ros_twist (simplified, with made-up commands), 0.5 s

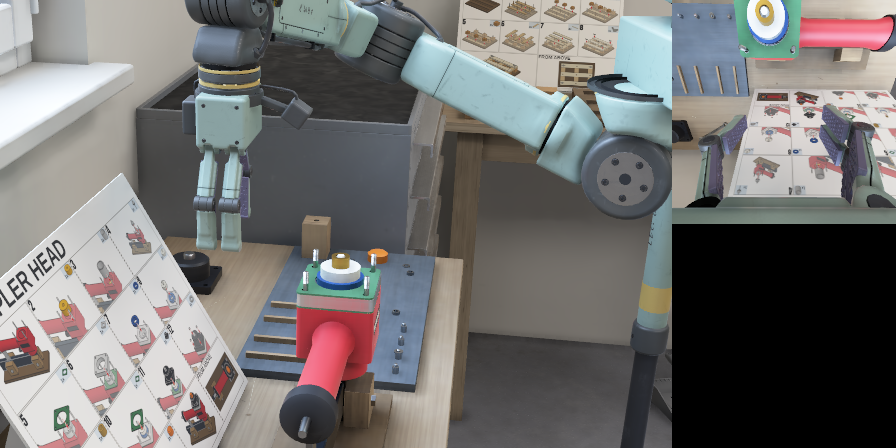R 733 151 235, 0 0 -100, 25 97 0, 91. Base. Camera 750 1226 628, -11 -93 -34, -99 11 3

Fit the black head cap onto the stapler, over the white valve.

twist: {linear: {x: 0.021, y: -0.151, z: -0.021}, angular: {x: 0.00, y: 0.00, z: -0.25}}
gripper: {position: 0.098}
cmd_vel: {linear: {x: 0.001, y: 0.000}, angular: {z: 0.000}}
